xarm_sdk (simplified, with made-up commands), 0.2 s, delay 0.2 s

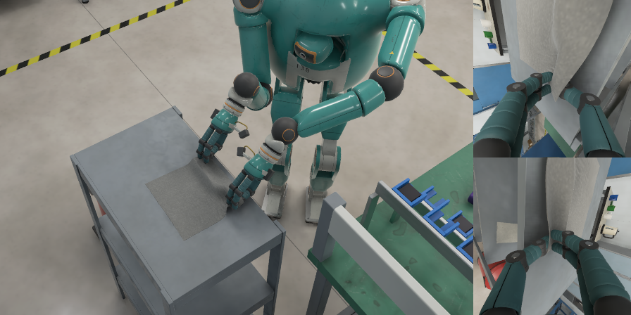R 533 -286 924, 63 -39 -67, 59 -33 74, 0, tips 0 -8 148, 12 5 147, -12 6 147. L 674 -175 925, 57 -46 -68, -53 43 -73, 0, tips 0 9 147, 12 -6 148, -12 -7 148. Camera 1505 -39 2152, -62 -10 -78, -17 99 1
right.set_servo_cartesian([533.1, -285.9, 923.7, 132.3, 1.3, 59.0])
right.set_gripper_position(0)
right.move_thumb(0.0, -8.0, 147.8)
right.move_index(11.5, 5.2, 146.6)
right.move_middle(-11.5, 5.6, 146.7)
left.set_servo_cartesian([674.0, -175.4, 924.6, -132.7, 0.2, -129.0])
left.set_gripper_position(0)
left.move_thumb(0.0, 9.0, 147.0)
left.move_index(11.5, -6.0, 148.2)
left.move_middle(-11.5, -7.1, 147.9)

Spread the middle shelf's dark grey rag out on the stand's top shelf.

right.set_servo_cartesian([534.7, -287.6, 925.1, 132.4, 1.0, 59.1])
right.move_thumb(0.0, 5.0, 140.8)
right.move_index(11.5, 0.2, 143.6)
right.move_middle(-11.5, -0.3, 143.6)
left.set_servo_cartesian([674.8, -177.1, 925.8, -132.6, 0.2, -129.0])
left.set_gripper_position(2)
left.move_thumb(0.0, -4.0, 140.0)
left.move_index(11.5, 3.0, 143.2)
left.move_middle(-11.5, 1.9, 142.9)
